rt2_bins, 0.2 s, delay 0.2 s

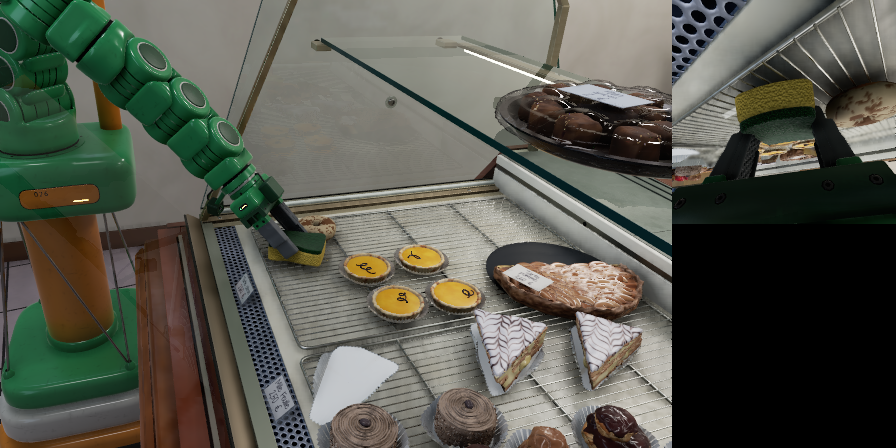R 553 459 38, 34 58 -74, -87 50 0, 54. Camera 1388 239 528, -83 30 -47, 32 95 4

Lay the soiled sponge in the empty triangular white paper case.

0 132 136 127 128 128 128 111
